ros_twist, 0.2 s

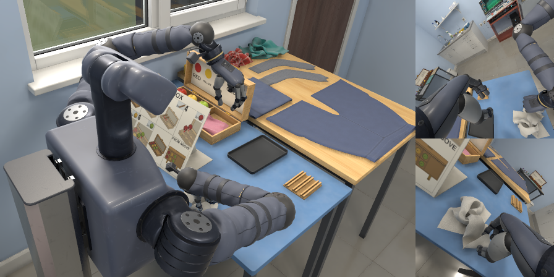R 424 124 32, 0 0 -100, 99 14 0, 11, tips 15 27 124, 15 63 126, 6 43 75, -10 41 66, -22 39 60. L 503 152 404, 0 0 -100, -47 88 0, 28, tips 15 -25 124, 24 -68 126, 7 -68 125, -10 -40 66, -21 -39 60. Base. Camera -243 -606 1061, 53 60 -60, 78 -63 7

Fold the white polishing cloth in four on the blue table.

right_twist: {linear: {x: -0.008, y: 0.003, z: 0.010}, angular: {x: 0.00, y: 0.00, z: 0.00}}
right_gripper: {position: 0.005}
right_thumb: {thumb_x: 0.000, thumb_y: 0.015, thumb_z: 0.000}
right_index: {index_x: 0.002, index_y: -0.019, index_z: 0.000}
right_middle: {middle_x: 0.000, middle_y: 0.000, middle_z: 0.000}
right_ring: {ring_x: 0.000, ring_y: 0.000, ring_z: 0.000}
right_little: {little_x: 0.000, little_y: 0.000, little_z: 0.000}
left_twist: {linear: {x: 0.000, y: 0.000, z: 0.000}, angular: {x: 0.00, y: 0.00, z: 0.00}}
left_gripper: {position: 0.028}
left_thumb: {thumb_x: 0.000, thumb_y: 0.000, thumb_z: 0.000}
left_index: {index_x: 0.000, index_y: 0.000, index_z: 0.000}
left_middle: {middle_x: 0.000, middle_y: 0.000, middle_z: 0.000}
left_ring: {ring_x: 0.000, ring_y: 0.000, ring_z: 0.000}
left_little: {little_x: 0.000, little_y: 0.000, little_z: 0.000}
cmd_vel: {linear: {x: 0.000, y: 0.000}, angular: {z: 0.00}}
